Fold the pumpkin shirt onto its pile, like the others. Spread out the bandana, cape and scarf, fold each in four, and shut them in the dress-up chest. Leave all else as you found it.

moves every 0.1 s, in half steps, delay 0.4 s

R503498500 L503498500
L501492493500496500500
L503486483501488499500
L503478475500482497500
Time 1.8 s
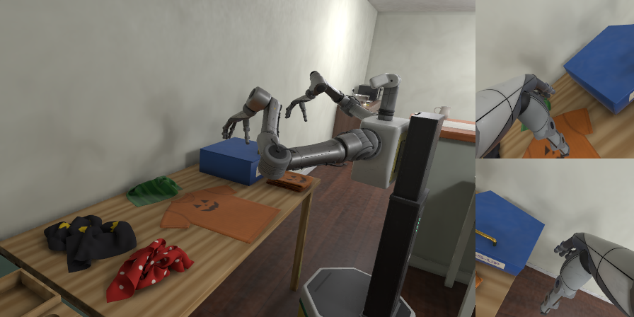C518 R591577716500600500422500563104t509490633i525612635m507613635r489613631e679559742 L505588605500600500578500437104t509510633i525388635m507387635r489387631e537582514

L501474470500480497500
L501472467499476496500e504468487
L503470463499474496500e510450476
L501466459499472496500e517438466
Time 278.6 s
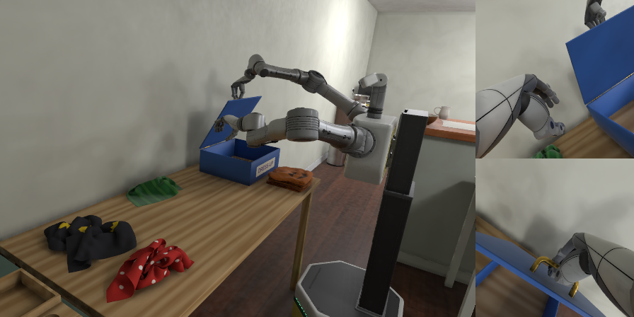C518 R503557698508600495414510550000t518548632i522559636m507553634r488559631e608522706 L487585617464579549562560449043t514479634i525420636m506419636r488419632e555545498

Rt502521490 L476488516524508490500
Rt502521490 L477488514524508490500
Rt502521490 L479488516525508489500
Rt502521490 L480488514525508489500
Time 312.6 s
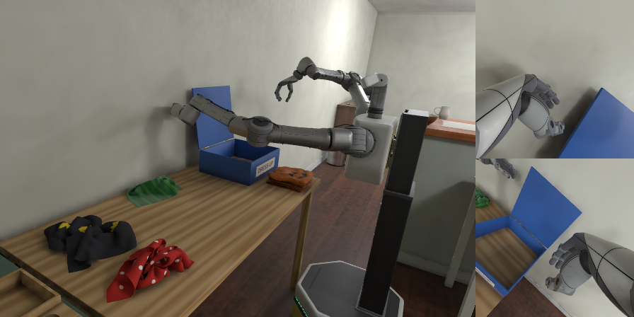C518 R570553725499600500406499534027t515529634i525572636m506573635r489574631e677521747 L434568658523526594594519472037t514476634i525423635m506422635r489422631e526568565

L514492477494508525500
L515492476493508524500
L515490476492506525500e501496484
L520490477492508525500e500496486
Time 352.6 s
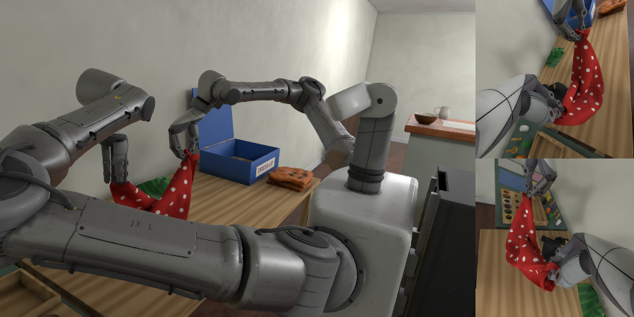C518 R463573483513599503404514474000t517542633i526557636m510561638r489552632e561524525 L430572427504599487525486404000t518452633i527445636m505450635r489448631e436539323

Rt506541477 Lt505463478
Rt506541477m500481490 Lt505463478
Rt506541477 Lt505463478
Rt506541477 Lt505463478
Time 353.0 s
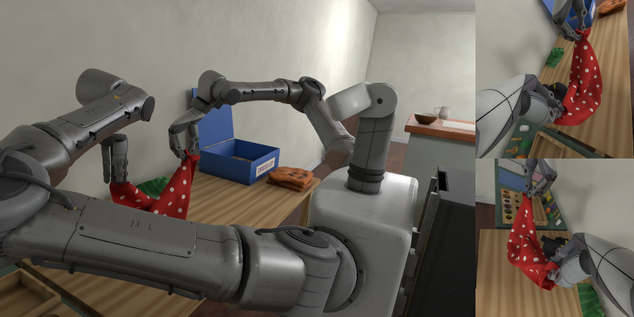C518 R463573483513599503404514474000t517542634i526558636m506560638r489552631e561524525 L430572427504599487525486404000t518452633i527445636m505450635r489448631e436539323

Rt506541477 Lt505463478
Rt506541477 Lt505463478
Rt506541478 Lt505463478
Rt506541478 Lt505463478
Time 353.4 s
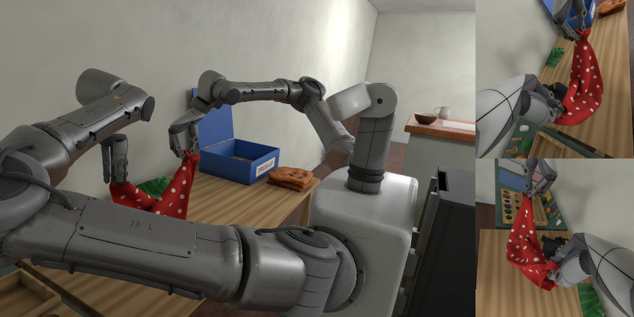C518 R463573483513599503404514474000t517542634i526558636m504559637r489552631e561524525 L430572427504599487525486404000t518452633i527445636m505450635r489448631e436539323

Rt506541477 Lt505463478
Rt506541477 Lt505463478
Rt506541477 Lt505463478
Rt506541477 Lt505463478
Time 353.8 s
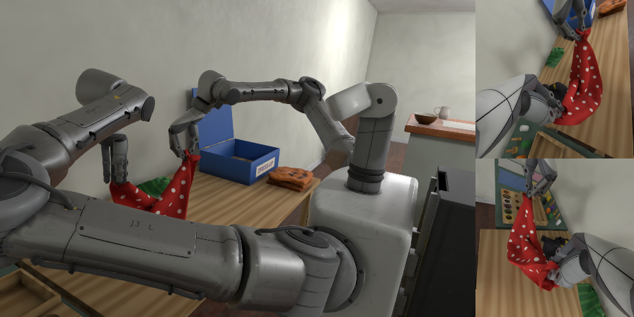C518 R463573483513599503404514474000t517542634i526558636m504559637r489552631e561524525 L430572427504599487525486404000t518452633i527445636m505450635r489448631e436539323

Rt506541477 Lt505463478
Rt506541477 Lt505463478
Rt506541477 Lt505463478
Rt506541477 Lt505463478
Rt506541477 Lt505463478
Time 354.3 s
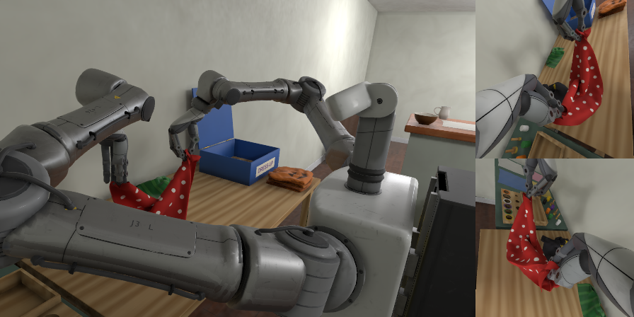C518 R463573483513599503404514474000t517542634i526558636m504559637r489552631e561524525 L430572427504599487525486404000t518452633i527445636m505450635r489448631e436539323

Rt506541477 Lt505463478
Rt506541477 Lt505463478
R504498501t506541477 Lt505463478
R507498507t506541477 Lt505463478
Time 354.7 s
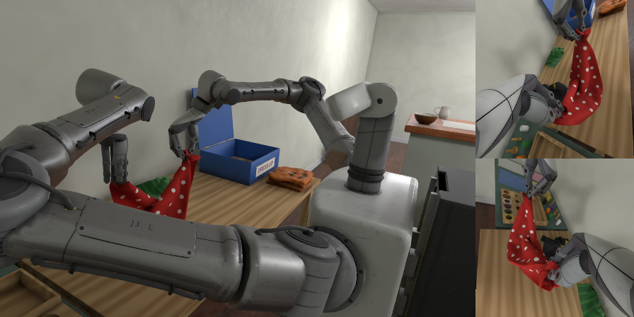C518 R463573483513599503404514474000t517542634i526558636m504559637r489552631e561524525 L430572427504599487525486404000t518452633i527445636m505450635r489448631e436539323

R509498508t506541477 Lt505463478
R509498508t506541477 Lt505463478
R507498510t506541477 Lt505463478
R509498511t506541477 Lt505463478
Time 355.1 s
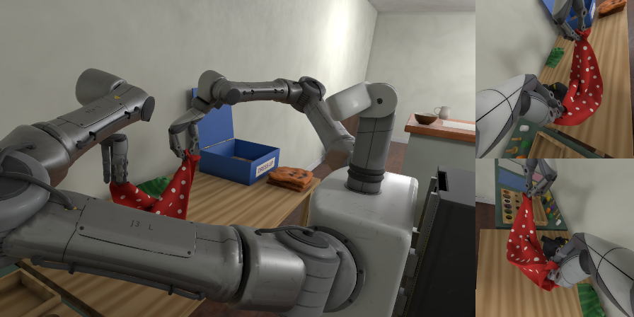C518 R463573483513599503404514474000t517542634i526558636m504559637r489552631e561524525 L430572427504599487525486404000t518452633i527445636m505450635r489448631e436539323

R509498511t506541477 Lt505463478
R509498508t506541477 Lt505463478
R509498508t506541477 Lt505463478
R507498510t506541477 Lt505463478
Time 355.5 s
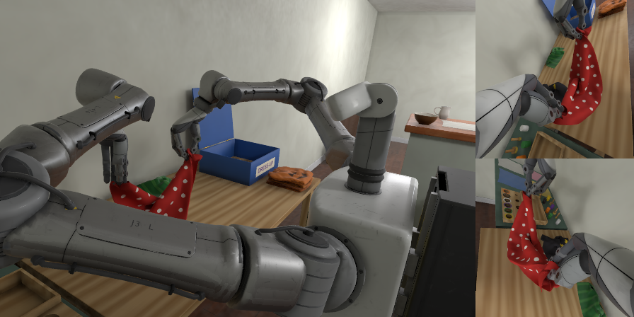C518 R464573486513599503404514474000t517542634i526558636m504559637r489552631e563524526 L430572427504599487525486404000t518452633i527445636m505450635r489448631e436539323

R507498510t506541477 Lt505463478
R507498510t506541477 Lt505463478
R509498508t506541477 Lt505463478
R509496508t506541477 Lt505463478
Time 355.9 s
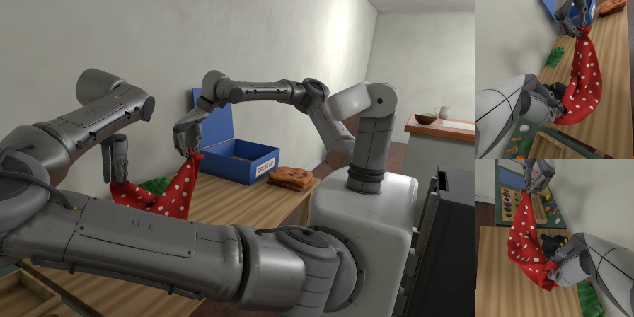C518 R465573488513599503404514474000t517542634i526558636m504559637r489552631e565525526 L430572427504599487525486404000t518452633i527445636m505450635r489448631e436539323

R507496507t506541477 Lt505463478
R507498507t506541477 Lt505463478
R507498510t506541477 Lt505463478
R507498510t506541477 Lt505463478
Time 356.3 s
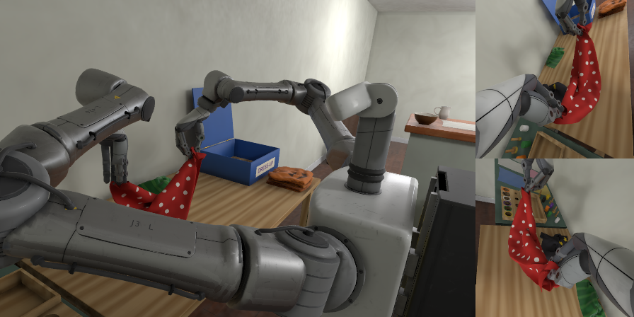C518 R467573490513599503404514474000t517542634i526558636m504559637r489552631e566526527 L430572427504599487525486404000t518452633i527445636m505450635r489448631e436539323

R509498508t506541477 Lt505463478
R509498508t506541477 Lt505463478
R507498510t506541477 Lt505463478
R507498510t506541477e503496500 Lt505463478
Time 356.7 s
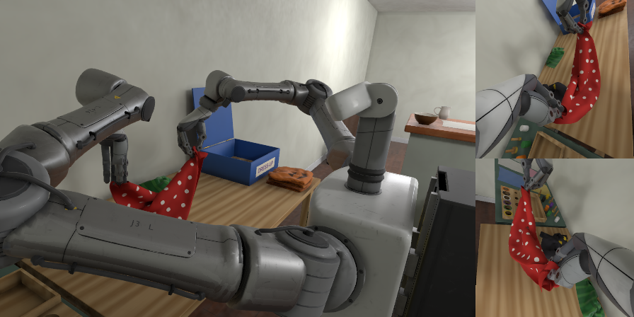C518 R468573492513599503404514474000t517542634i526558636m504559637r489552631e568526528 L430572427504599487525486404000t518452633i527445636m505450635r489448631e436539323

R509498508t506541477 Lt505463478
R509498508t506541477 Lt505463478
R509498508t506541477 Lt505463478
R507498510t506541477 Lt505463478
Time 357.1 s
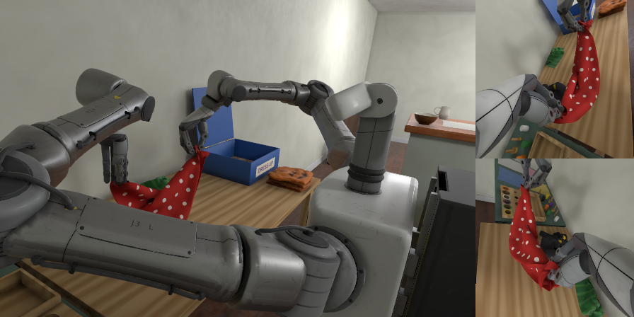C518 R469572494513599503404514474000t517542634i526558636m504559637r489552631e570526528 L430572427504599487525486404000t518452633i527445636m505450635r489448631e436539323

R507498510t506541477 Lt505463478
R507498510t506541477 Lt505463478
R507496507t506541477 Lt505463478
R507498507t506541477 Lt505463478
